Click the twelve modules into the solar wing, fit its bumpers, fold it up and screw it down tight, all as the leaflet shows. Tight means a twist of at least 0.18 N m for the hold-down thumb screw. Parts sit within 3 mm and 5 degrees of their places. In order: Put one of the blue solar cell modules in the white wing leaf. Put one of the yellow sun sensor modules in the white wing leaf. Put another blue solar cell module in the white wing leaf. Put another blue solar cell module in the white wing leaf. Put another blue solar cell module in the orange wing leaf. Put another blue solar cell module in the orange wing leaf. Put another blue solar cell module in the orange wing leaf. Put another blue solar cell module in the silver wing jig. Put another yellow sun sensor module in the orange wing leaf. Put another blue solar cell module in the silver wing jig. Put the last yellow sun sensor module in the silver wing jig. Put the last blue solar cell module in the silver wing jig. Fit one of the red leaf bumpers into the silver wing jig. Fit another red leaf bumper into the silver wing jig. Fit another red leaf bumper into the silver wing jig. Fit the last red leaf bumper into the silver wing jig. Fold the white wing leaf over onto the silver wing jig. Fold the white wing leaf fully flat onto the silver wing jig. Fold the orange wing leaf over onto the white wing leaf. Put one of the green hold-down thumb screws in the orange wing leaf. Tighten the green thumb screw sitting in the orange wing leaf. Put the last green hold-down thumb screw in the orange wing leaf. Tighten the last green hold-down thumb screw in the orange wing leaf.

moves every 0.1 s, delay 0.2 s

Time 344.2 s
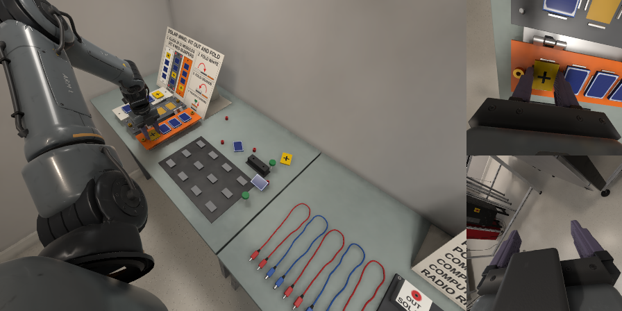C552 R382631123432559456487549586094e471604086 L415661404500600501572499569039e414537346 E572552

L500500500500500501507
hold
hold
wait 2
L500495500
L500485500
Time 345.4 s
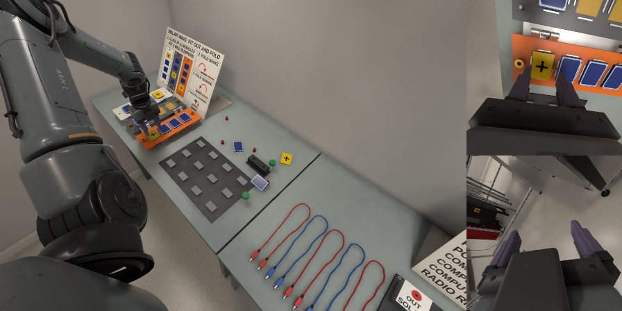C552 R382631123432559456487549586094e471604086 L419653403499600501575500566046e415532344 E572552

L552500496500513500500
L552502495499513500500
L552503495499512500500
L552504496500511500500
L552505496500510499500
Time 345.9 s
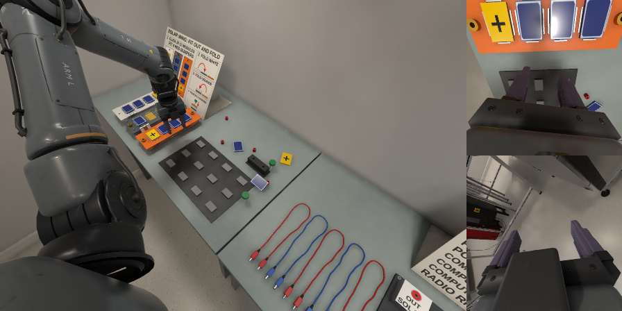C552 R382631123432559456487549586094e471604086 L446651401499600500587501549051e423531347 E572552

L551505496500510499500
L551505496500509500500
L551506495500508500500e525517514
L551507495500508500500e527518513
L550507496499508500500e530517512
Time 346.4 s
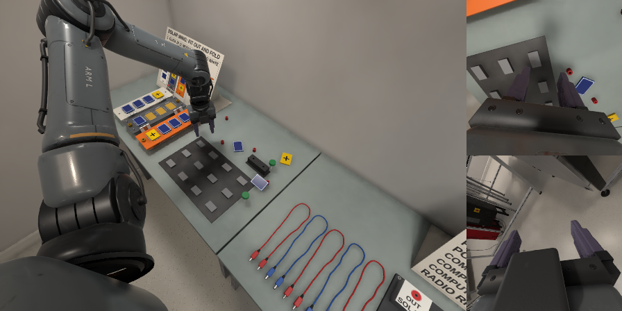C552 R382631123432559456487549586094e471604086 L475653399499600500595500531051e433538354 E572552

L549506497499509500500e534512509
L543505497500509499500
L532504497500507499500
L519503498500504500500
L508501499
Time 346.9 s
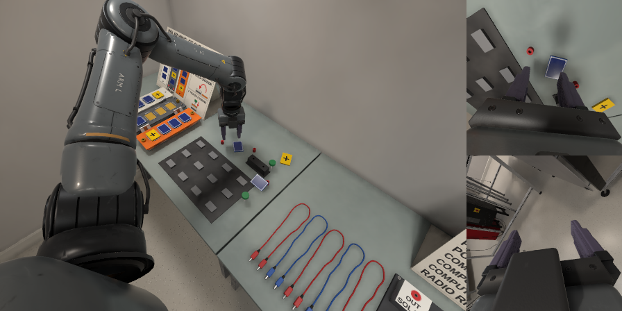C552 R382631123432559456487549586094e471604086 L499657397499600499599501517051e450545360 E572552

hold
hold
hold
hold
L500508500500500499500
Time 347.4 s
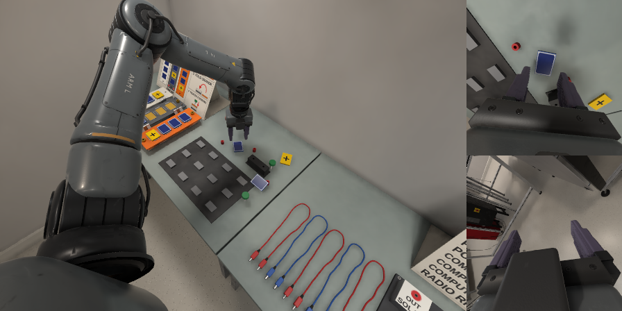C552 R382631123432559456487549586094e471604086 L506657396499600500599501512051e455545360 E572552

L500516501
L500520500501500500500
L501519500
L500517500
L500515501
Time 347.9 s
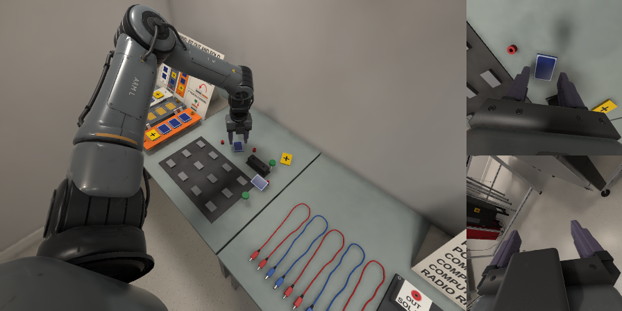C552 R382631122432559456487549586094e471604086 L506664396500600500599500511051e456548361 E572552

L500512501
L500510500
hold
hold
hold
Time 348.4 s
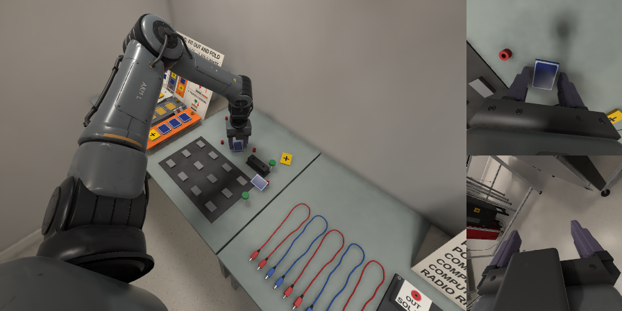C552 R382631123432559456487549586094e471604086 L506671396500600500599500511051e459552362 E572552

L500500500500500500486
hold
hold
hold
hold
hold
